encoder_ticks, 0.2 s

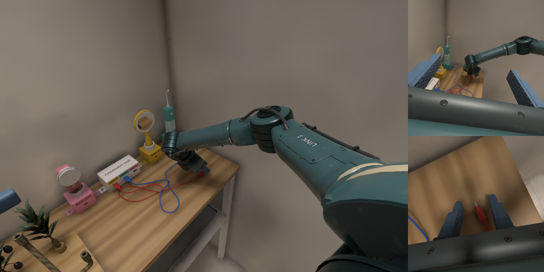R joints 75 29 -106 63 -121 83 129, 562 -331 35, 7 -55 -83, -99 -12 -1, 42. L joints 18 28 2 137 -96 65 -20, 396 98 392, 43 -90 -7, -90 -43 -4, 110. Torso joints 494. Base. Head -32 37. Camera 103 -47 587, 68 -43 -60, -53 -85 0
2901,2376,845,2768,668,2990,3511,42,2249,2365,2070,3602,958,2785,1818,110,494,0,0,2048,1680,2467

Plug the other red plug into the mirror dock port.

2906,2397,834,2825,645,2968,3483,27,2249,2365,2070,3602,958,2785,1819,110,494,0,0,2048,1680,2467
